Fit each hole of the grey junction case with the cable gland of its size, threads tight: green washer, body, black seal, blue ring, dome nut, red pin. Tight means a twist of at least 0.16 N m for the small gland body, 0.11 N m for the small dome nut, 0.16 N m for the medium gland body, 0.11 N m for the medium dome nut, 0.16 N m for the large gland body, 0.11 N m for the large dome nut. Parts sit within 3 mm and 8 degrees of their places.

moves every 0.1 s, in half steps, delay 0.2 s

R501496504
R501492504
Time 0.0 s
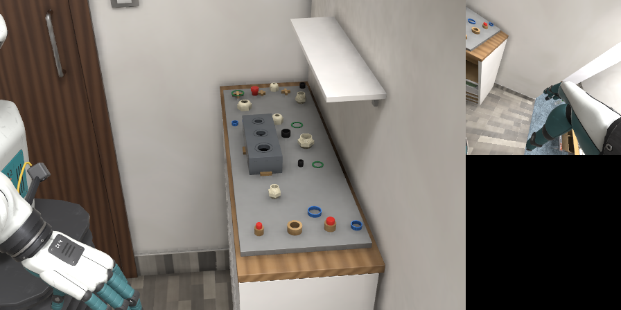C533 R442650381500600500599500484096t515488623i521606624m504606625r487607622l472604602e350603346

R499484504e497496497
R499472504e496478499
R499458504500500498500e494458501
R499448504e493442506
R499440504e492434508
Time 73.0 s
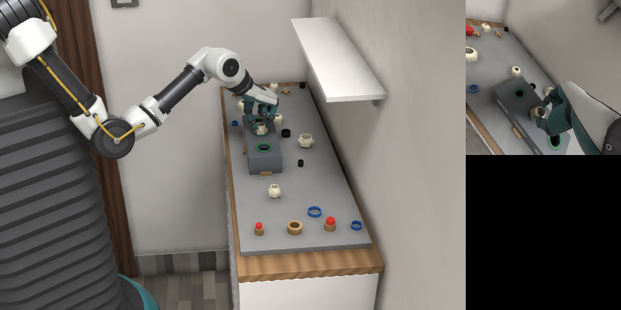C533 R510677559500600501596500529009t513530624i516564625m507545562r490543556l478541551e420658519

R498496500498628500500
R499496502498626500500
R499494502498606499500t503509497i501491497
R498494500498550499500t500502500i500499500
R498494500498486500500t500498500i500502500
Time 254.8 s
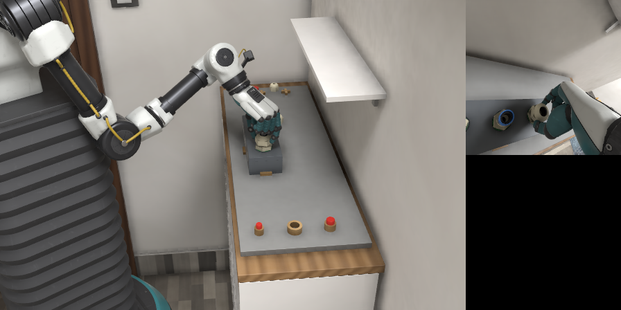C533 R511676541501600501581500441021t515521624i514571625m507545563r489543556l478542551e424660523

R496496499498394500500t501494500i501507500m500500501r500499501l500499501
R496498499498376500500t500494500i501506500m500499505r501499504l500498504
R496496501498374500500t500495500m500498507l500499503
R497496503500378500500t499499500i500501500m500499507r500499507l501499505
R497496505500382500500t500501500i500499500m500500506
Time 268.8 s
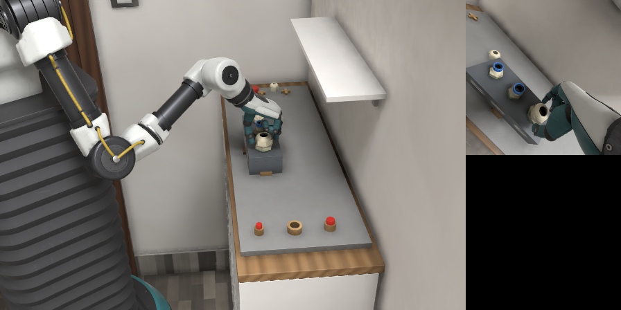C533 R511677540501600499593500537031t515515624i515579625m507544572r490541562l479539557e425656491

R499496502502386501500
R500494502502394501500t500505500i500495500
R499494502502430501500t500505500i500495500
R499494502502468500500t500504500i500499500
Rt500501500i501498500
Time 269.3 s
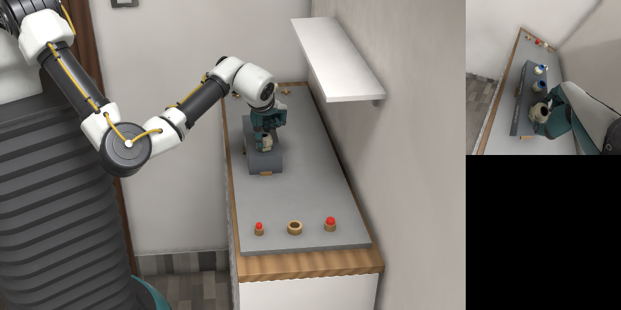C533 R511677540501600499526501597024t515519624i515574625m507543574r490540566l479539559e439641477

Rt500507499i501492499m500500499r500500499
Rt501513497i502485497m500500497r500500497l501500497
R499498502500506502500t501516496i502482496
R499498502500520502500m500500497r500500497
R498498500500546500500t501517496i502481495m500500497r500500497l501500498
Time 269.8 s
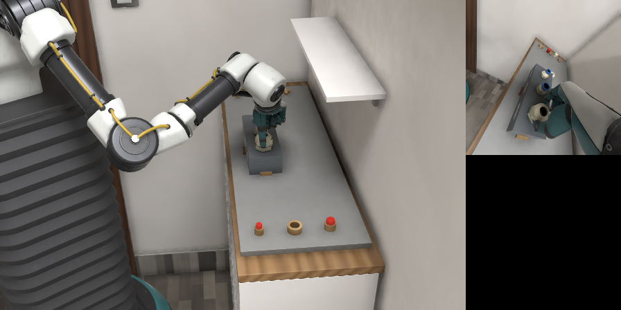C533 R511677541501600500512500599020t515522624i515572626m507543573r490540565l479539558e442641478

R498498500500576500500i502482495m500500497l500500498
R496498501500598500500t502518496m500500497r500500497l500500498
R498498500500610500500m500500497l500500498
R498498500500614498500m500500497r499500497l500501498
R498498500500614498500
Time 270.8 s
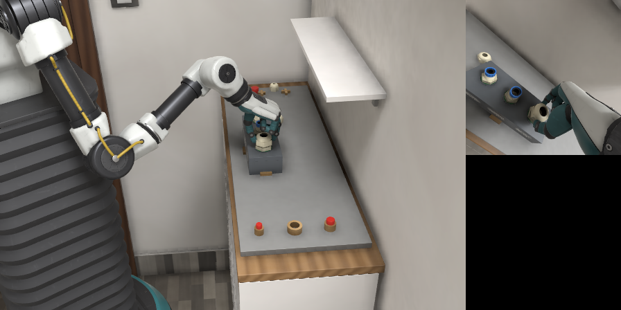C533 R511677541501600501600499505020t516522624i515571625m507544564r490540557l479540552e422660502

R497496503498576500500t500506499i501494499r500501500
R498496500498516500500t500499500i500501500m500499501r501499501l500499501
R498498500498452500500t501497500i500502500
R498498499498408500500t501496500i500504500
R496498499498382500500t500494500i500506500m500499504r500499502l501499502
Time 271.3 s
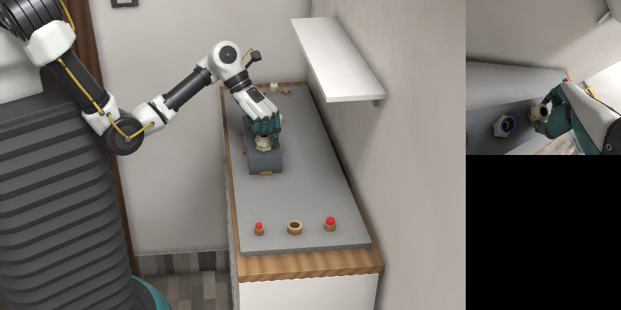C533 R511677541501600500578500437022t515521624i515572626m507545563r490541557l478541552e424660525

R496494501500374500500t499495500i500506500m500500506r499501505l501499504
R497494503500374500500i500503500m500500506r499501505l500499503
R497496505500380500500t499500500m500500506r500499503l500500502
R497496505502382500500t500501500i501499500r500499503l500500502
R497496505502384500500r500500502
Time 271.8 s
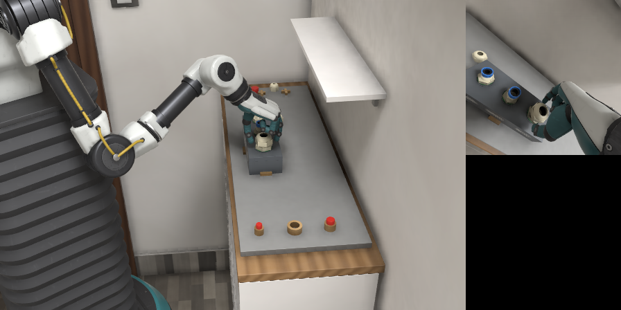C533 R511677540500600499598500520033t515514624i515579626m507544570r490541562l479539556e424659497

R499494502502386501500t500501500i500499500r500500502
R499494502502390501500m499500501r500500502l501500502
R500492502502398500500
R499494502502432500500
Rl500500501
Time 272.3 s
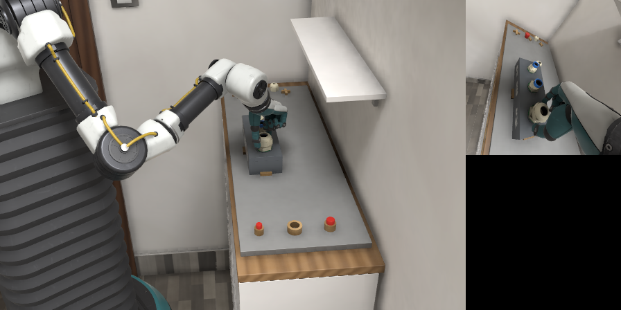C533 R511677540501600499541501591031t515515624i515578626m506543574r490540565l479539558e437643476

R497496503
hold
hold
R498498500500504500500
R499498502500510500500t500501500i500498500
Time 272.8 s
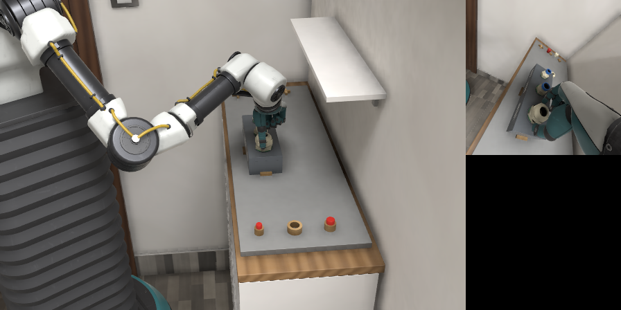C533 R511677541501600500512500599031t515515624i515578626m506543574r490540566l479539560e442641479

R498498500500512500500t500505500i500495500
R498498500500510500500i500495500
R498496500500506500500t500505500i500494500
R499496502500504500500t500504500i500494500
R499496502500504500500t500504500i500494500
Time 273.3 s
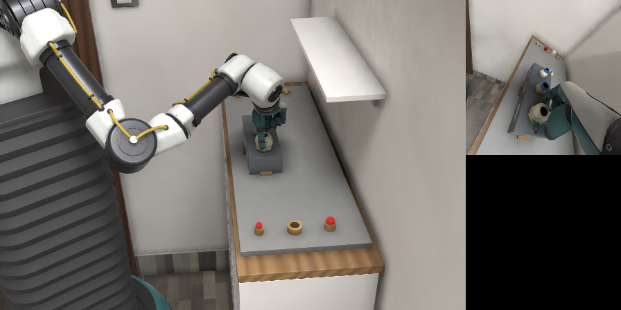C533 R511677541501600500518500598025t515519624i515575626m506543574r490540566l479539560e441641478

R498498500500506500500t499500500i500498500
R498498500500514500500t500509498i501490497m500500499r500501499l500500499
R498498500500526500500t501518496i502482495m501500497r500500497l500500497
R498498500500550500500t503523494i503476493l501500497
R498496500500580500500m500500497r500500497
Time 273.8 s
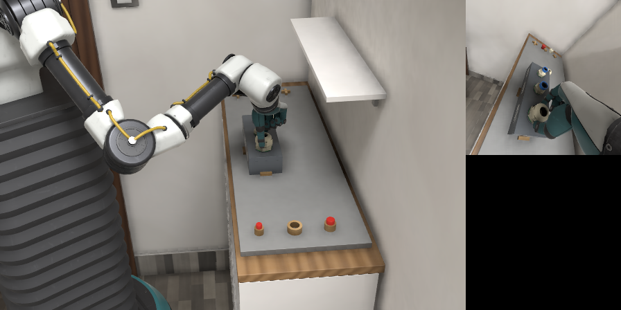C533 R511677541500600500524500597021t515521624i515572626m506543574r490540566l479539559e440641477

R498496500500596498500m500500497r500500497l501501497
R498496500500592498500t502522494i503476493m500500497r500500497
R499496502500580498500m500500497r500500497l500500498
R499496502500564500500m500500497r500500497l500500498
R498496500500550500500
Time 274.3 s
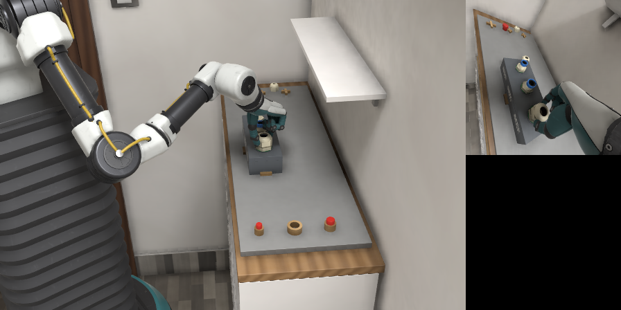C533 R511677541501600500575500566019t515523624i515571625m506543569r490540561l479540555e430649480

R498496500500544500500t506522494m500500497r500501498l500501498
R498496499500542498500
R498496500498542499500
R498496500498536500500t508522494i502477493m500501499r499501499l500501499
R498496500498522500500
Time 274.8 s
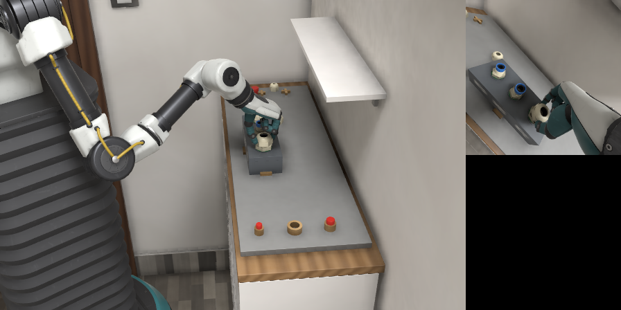C533 R511677541501600501596499528019t512523624i516571625m506543564r491540558l479540552e424658494

hold
Rt512523494m500501499r500502499
hold
R498496500500500500500t513523494
hold
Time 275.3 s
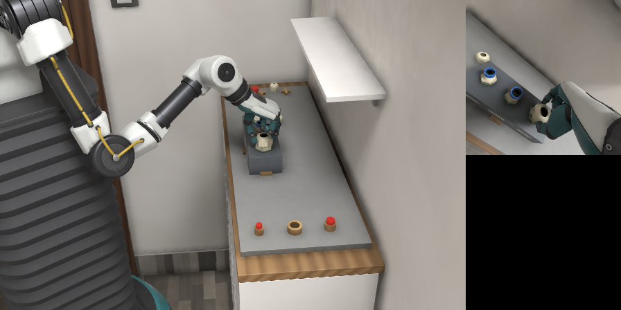C533 R511677541501600500599499512019t509523624i516570625m506545563r490542557l478541551e423660500

hold
Rt514523493
Rt513522494i501479494
Rt507511498i500490498
R498496499500504500500t499500500i500501500
Rt500498500i500502500
Rt500496500i500504500
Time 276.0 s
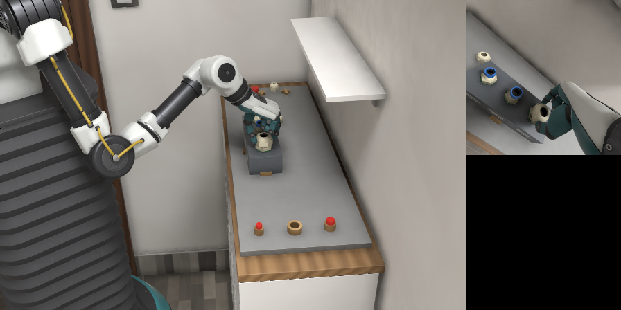C533 R511677541501600500599499513021t510522624i516571626m506545563r490543556l478541551e423660500

Rt502492500i500507500m500499503r500499502l500499501
Rt503493500i499508499m500498507r500497504l500499503
Rt503497501i499504500m500498507r500498506l501497504
Rt503500500i499500500m500500506r500499504l501499505
Rm500501505
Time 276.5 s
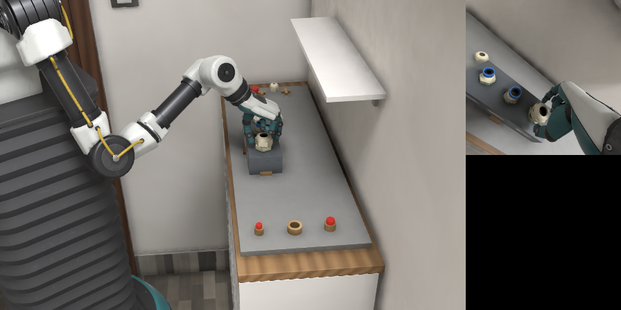C533 R511677541501600500599499512032t512514624i516580625m506543568r490541559l478540553e423660500

Rr500500502l500500502
R499482502m500500502r500500502l500500502
R497462503r500500502
R499434506r500500502l500500502
R501412514500496500500t500501500i500499500r500500502
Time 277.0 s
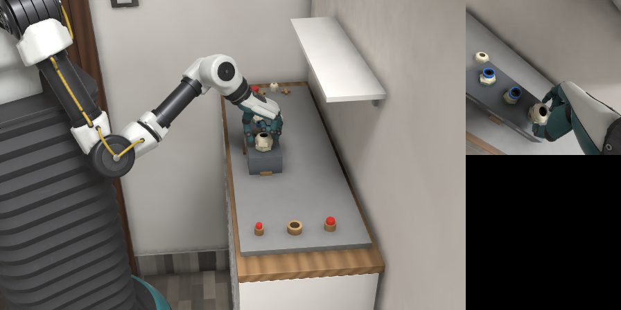C533 R511675541501600500599499512031t515515624i515579625m506544574r490540564l479539558e423660500

R507416539500490500500t500503500i500497500
R514440571498482500500t501511499i501489499m500500498r500500499l501500499
R518478596498476500500t500504500i500496500m499500500r500500501l501500500
R522508606500474500500t501512498i501488498m500500498r500500498l500500498
R522530604500474500500t500497501i500503501m500500501r500500501l500500501
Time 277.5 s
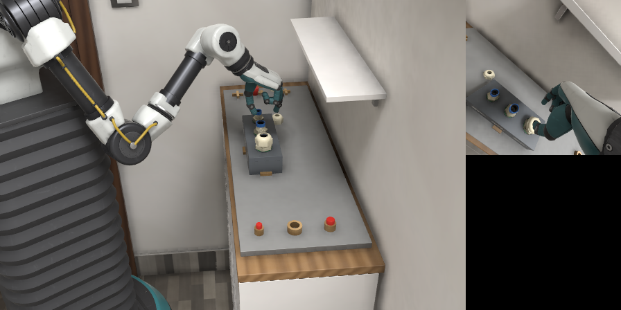C533 R513660550501600500598499520022t515521624i516572625m506544573r490540565l479539559e431657510

R521538602500474500500
R521540600500474498500i499507501m500500502
R521540602501474498500
R521542600501476498500
R521544598501476498500
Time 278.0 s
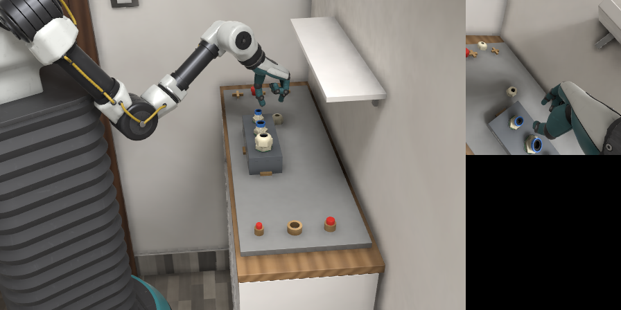C533 R519667574500600500591500541024t515519625i515575626m506543574r490540566l479539560e432654533

R516550587500478500500
R514554569500482500500
R508550543501490498500
R503544520501496498500
R499528504
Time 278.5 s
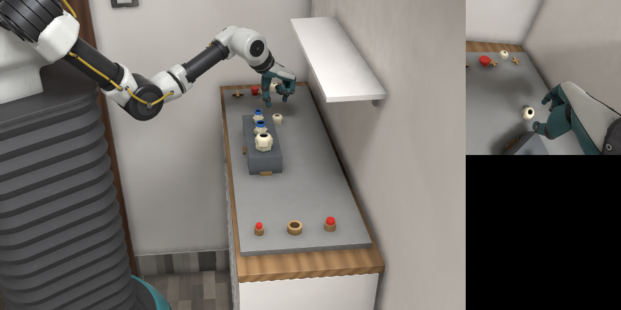C533 R524680595500600499583501556025t515519625i515575626m506543574r490540566l479539560e435648547

R498514499
hold
hold
hold
R498516499500498500500
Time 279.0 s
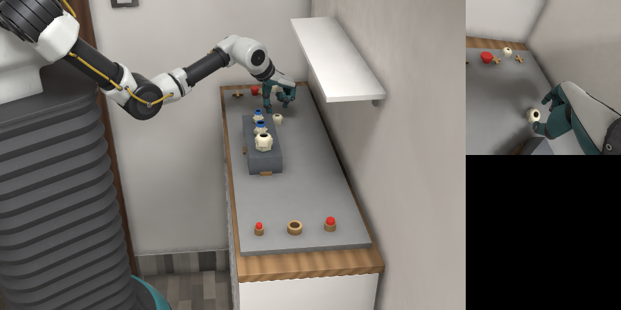C533 R524685597501600500582500557025t515519625i515575626m506543574r490540566l479539560e434648547

R498534499500494500500
R498544499
R498536500
R498520500
R498506500
hold
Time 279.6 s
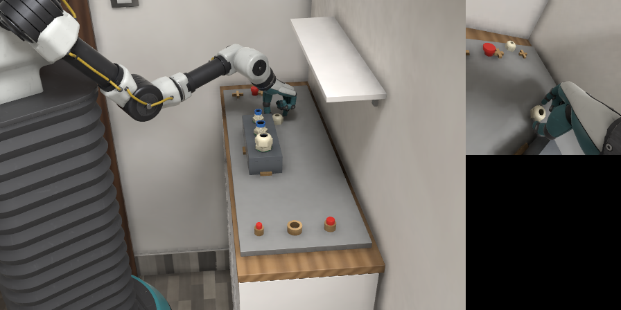C533 R524692596500600500581500559025t515519625i515575626m506543574r490540566l479539560e434648546

Rt500506500i500494500
hold
Rt500506500i500494500
Rt500505500i500493500
Rt499500500i500496500
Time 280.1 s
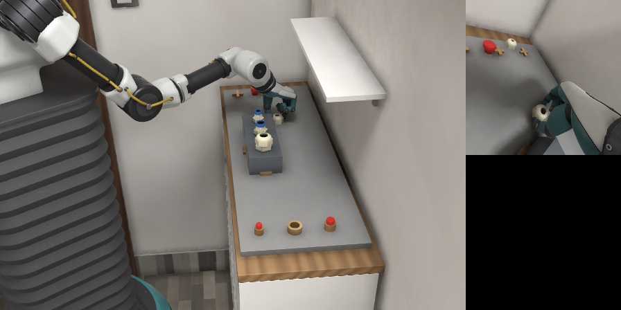C533 R524694596500600500581500559018t515524625i515570626m506543574r490540566l479539560e434648546

Rt500507498i501491498m500500499r500500499l500500499
Rt501515496i502485495m500500497r500500497l500500497
Rt502522493i503480493l501500497
Rm500500497r500500497
Rt502522494m500500497r500500497l501501497
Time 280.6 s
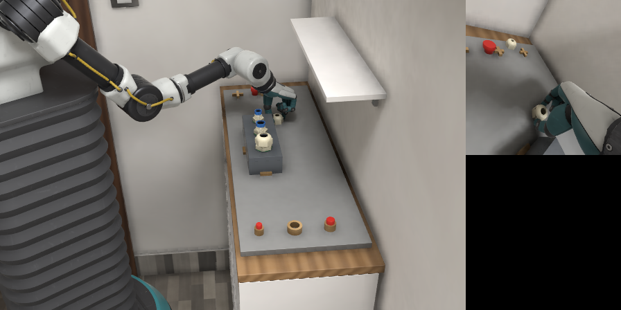C533 R524694596501600500581500559015t515525624i515567625m506544572r490540564l479539558e434648546

R496490501t502521494i503480494m500500497r500500497
R496470499m500500497r500500497l500500498
R495446497502498500500m500500497r500500497l500500498
R493416487502494501500
R489396472503490503500m500500497r500501498l500501498
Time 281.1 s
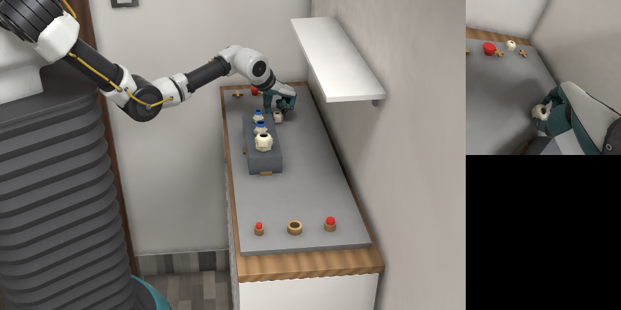C533 R524691596501600500581500559014t515526624i516567626m506544568r490540560l479540554e434648546

R482390451505482505500
R476400434508474508500
R473418418511466512500m500501498r499501499l500501499
R471438408511462514500
R469470402510460516500
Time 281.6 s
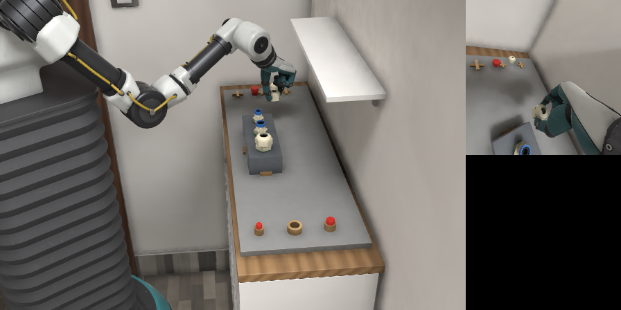C533 R521668586497600505572499570014t515526624i516567626m506544564r491541557l479541552e438649539

R468496405510460516500t503521494r500501499
R472518412508464517500
R474528424507468515500
R481534445507478511500
R488530466504486507500
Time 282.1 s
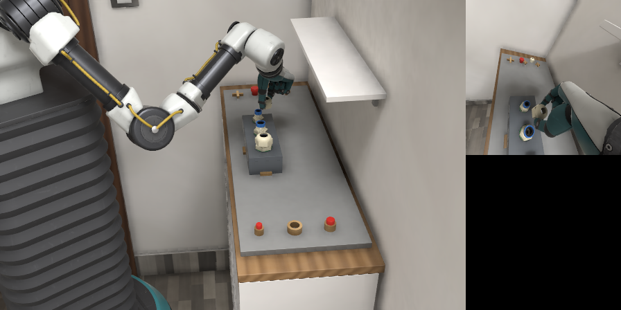C533 R514665565483598509547500588015t516526624i516567626m506545563r490542556l478542551e446647508

R493520485
hold
hold
hold
hold
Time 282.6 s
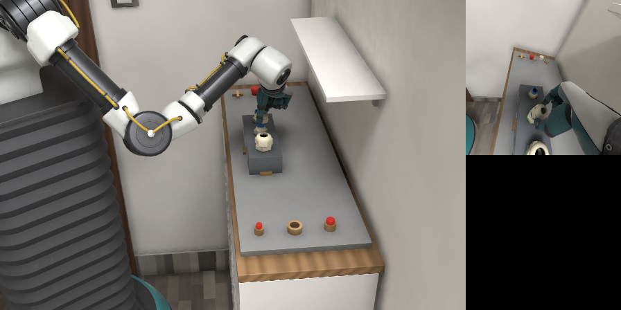C533 R512671558478597510539500592015t516526624i516567626m506545563r490542556l478542551e446646498

R500500500
R502504500
R502506501
hold
R495500503
R490498502499500496500
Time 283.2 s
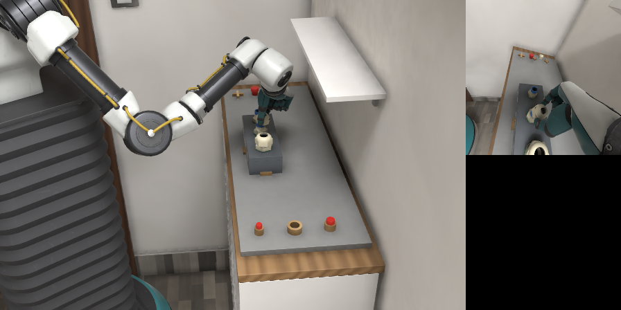C533 R512672558478597509539500592015t516526624i516567626m506545563r490542556l478542551e446646498

R488498503495500489500
R489498505494500481500
R489500505490500476500
R489504505488500474500
R491504504488500476500
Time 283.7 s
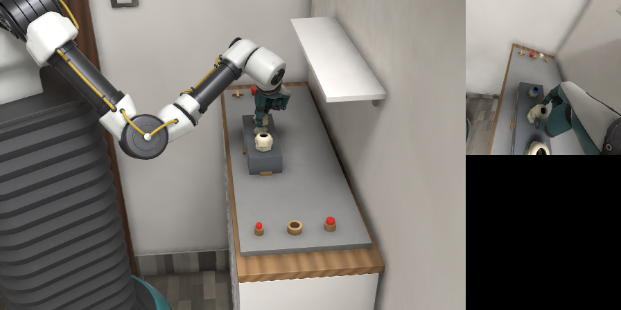C533 R511673559486599507539499592015t516526624i516567626m506545563r490542556l478542551e443647498

R495504503492500483500
R498506500496500491500
R498510500
R498512500
R499510502
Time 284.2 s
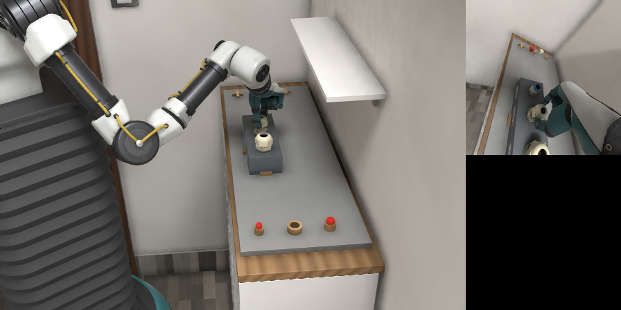C533 R511675559501600500539500592015t516526624i516567626m506545563r490542556l478542551e438652500

hold
R498496500
hold
hold
hold
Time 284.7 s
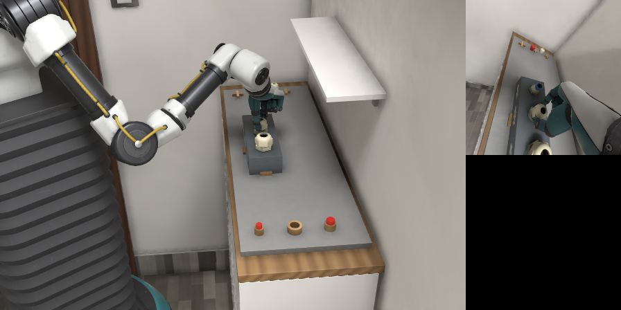C533 R511676559500600500540500592015t516526624i516567626m506545563r490542556l478542551e437653500

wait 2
R496498501500512500500
R494498501500530500500t503519495i502481494r500501500
R494500501500562500500t502518495i501482495
R494500501500592500500t503517496i501483495
R494500501500610498500t502516496i501484496
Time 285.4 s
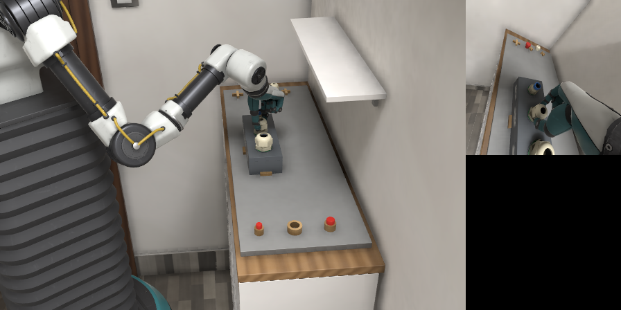C533 R511676559500600500551500586015t516526624i516567626m506545563r490543556l478542551e435654501

R497500503500614498500t502515496i502485496
R497500503500618500500t502513497i502486497
R499500502500622500500t502512497i502488497
R499500502498624500500t502511497i502489497
R499500502498626500500t501510498i502490498
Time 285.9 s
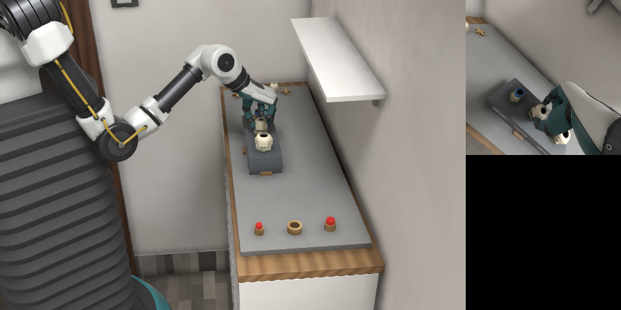C533 R510676559501600501599499513015t516526624i515568626m506545563r490543556l478542551e421661521

R499498502498626500500
R499498504500626500500t501515496i501486496
R499496502500590500500t501507498i500493498
R499494502498532500500t501500500i500501500
R498494500498464500500t502497500i501502500
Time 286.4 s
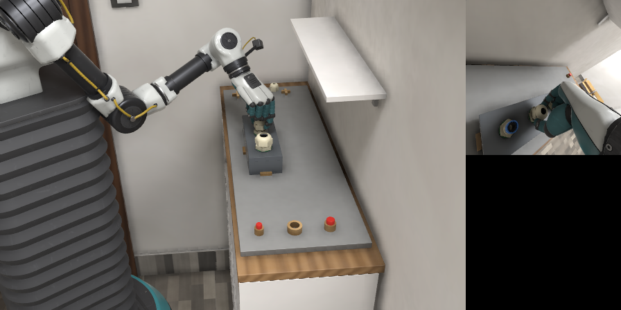C533 R510676559501600501562500422015t515525624i515567626m506545563r490543556l478542551e424655544

R498494500500414500500t502496500i501504500
R496496499500386500500t500494500i500506500m500499503r500499502l500499501
R498496499500376498500t499496500m500499507r500497504l501497503
R498496500500376498500t499498500m500499508r500498506l500498505
R499496502500376498500t499500500m500500506r500499504
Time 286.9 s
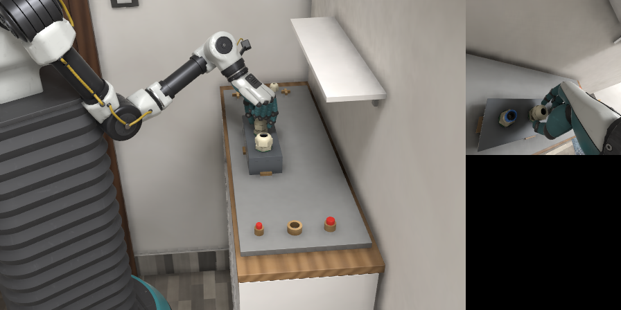C533 R510676559500600500591500459024t516520624i515573626m506544565r490542557l478541552e421657540

R499496502500380500500m500500504l500500502
R499496502500384500500i500499500m500500503r500500502l501500502
R496496501500384500500t500505500i500494500r500500504l501500503
R496496501500384500500
R496496501500398502500t500505500i500494500l500500502
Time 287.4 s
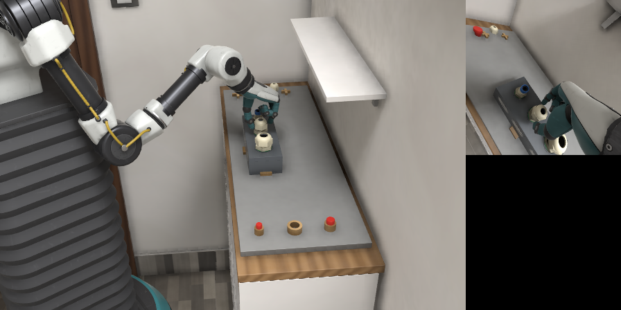C533 R510676559501600499584500555025t515519624i515574626m506543573r490540563l479539557e425660515

R498496500502448501500t500504500i500499500
R499496502502504501500t500504500
R497498503502560501500t500503499i501493498
R497498503502594501500t501509498i502486497m500500498r500500497l500501498
R496498501502612500500t502516496i502482495m500500497l501500497
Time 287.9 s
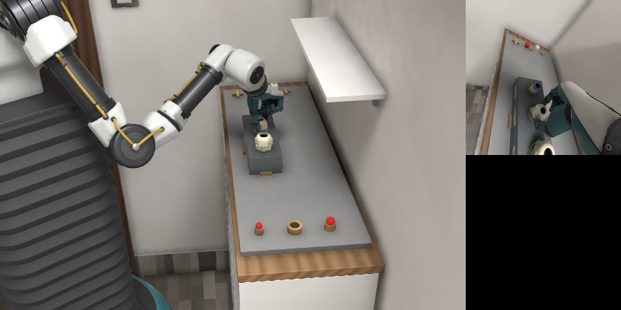C533 R510676559501600500551500586017t515525625i515570626m507543574r490540566l479539560e435654501

R496496501500614500500i502483495m500500497r500500497l501500497
R496496501500618500500t503517495i502483495m500500497r500500497l501501497
R499496502500624500500m500500497r500500497l501500498
R499496502498626500500m500500497r500500497l500500498
R499496502498628500500t503516496m500500497r500500497l500500498
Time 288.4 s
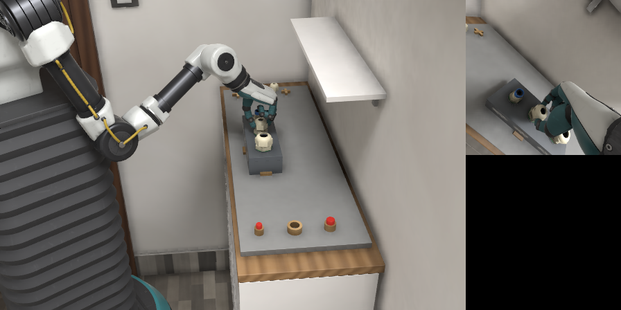C533 R510676559501600501599499512014t514526624i515568625m507543570r490540562l479540556e421661522

R499496502500628500500
R499496502500624500500t502515496i502484496m500500498r500500498l500500498
R499496502498586500500t501507499i501493499m500500499r500500499l500500499
R499494502498526500500t500499500i500501500m500500501r500500501l500500501
R498496500498460500500t501497500i500503500
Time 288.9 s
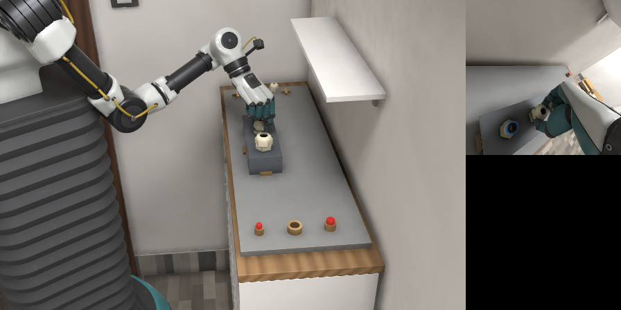C533 R510676559501600501562500421015t514526624i515567625m507543566r490540558l479540553e424654544

R498496500500412500500t501496500i500504500
R496496499500384500500t501496500i501504500
R498496499500376498500i500503500m500500502r500500502l500500502
R498496500500376498500i500502500m500500505r500500503l501499502
R498496500500378498500m500500505r500500504l501499503
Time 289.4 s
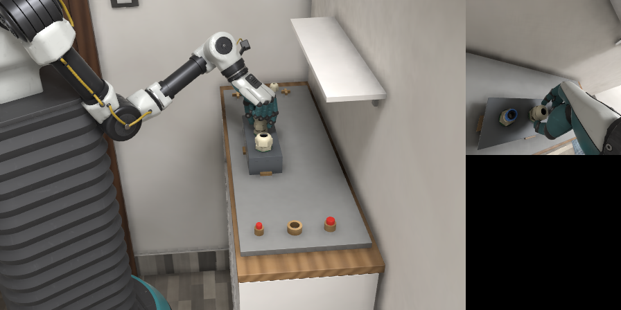C533 R510676559500600500592500462022t514521624i515573625m507543567r491540559l479540554e421658539

R499496502500380500500m499500504r499501503
R499496502500384500500m499500503r500500502l500500502
R497496503500386500500t500505500i500495500r500500503l500500503
R496496501500386502500l500500502
R496496501500404502500i500494500
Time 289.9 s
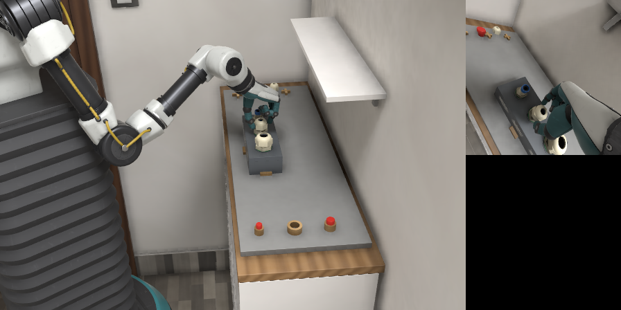C533 R510676559501600499582500557023t515520624i515574625m506543573r490540564l479539558e425660514

R498496500502452501500t500501500i500497499
R498498500502510501500t501506499i501492498m500501499r500500498l500500499
R498498500502564501500t502513497i502486496m500500497r500500497l500500497
R496498501502596500500t502515496i502484496l501500497
R496496501502612500500t502516496i502484496m500500497r500500497
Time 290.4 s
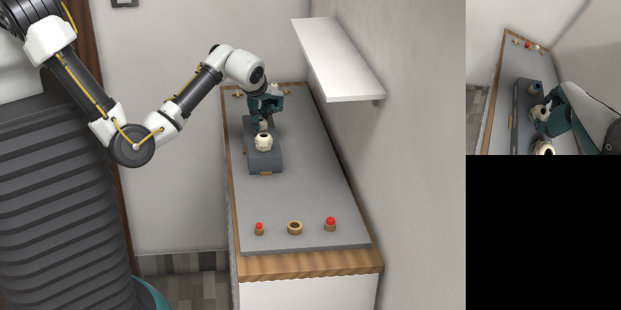C533 R510676559501600500553500585016t515525624i515569625m506543573r490540565l479539559e434654501

R496496501500616500500m500500497r500500497l501501497
R499496502500618500500m500500497
R499498502498622500500m500500497r500500497l500500498
R499496502498626500500m500500497l500500498
R499496502498628500500m500500497r500500497l500500498
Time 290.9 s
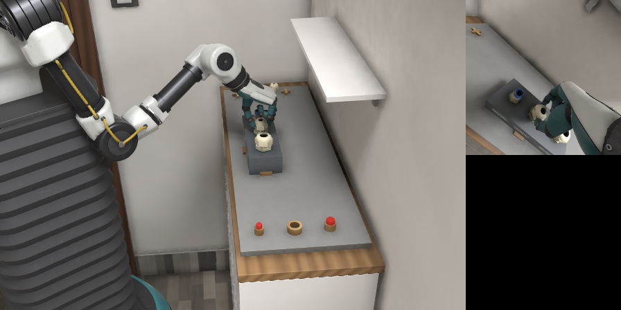C533 R510676559501600501600499509015t515526624i516568625m506543568r491540561l479540554e421661522

R499496502500626500500
R499496502500622500500t501513497i501487497m500501498l500501499
R499496502498580500500t501505499i501494499m500501500r500500501
R498496500498520500500t500499500i500501500m500500501l500500501
R498496500498454500500t501497500i500503500
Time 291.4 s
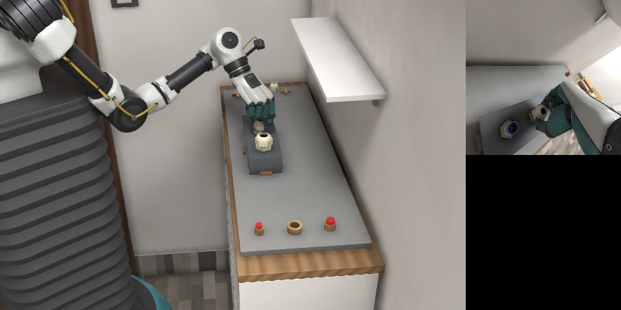C533 R510676559501600501561500420015t514526624i515568625m506544564r491540558l479540552e425654544

R498496500500408500500t501496500i500504500
R498496499500384500500
R498496499500374498500t500497500i500502500m500500503r500500502l500500502
R498496500500376498500i500502500m500500506r500500504
R498496500500378498500
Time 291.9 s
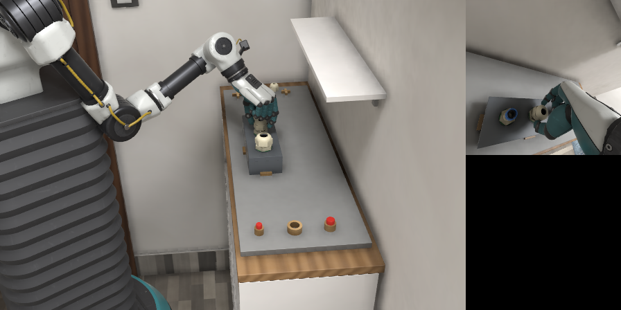C533 R510676559500600500593500463022t514521624i516572625m506544566r491540559l479540553e421658539

R498496500500380500500t501499500m500500504r499501503l500500502
R496496501500382500500m500500503r499500502
R497496503500386500500t501505500i500495500m500500503r500500503l500499504
R497496503500386502500t500505500
R498496500500400502500
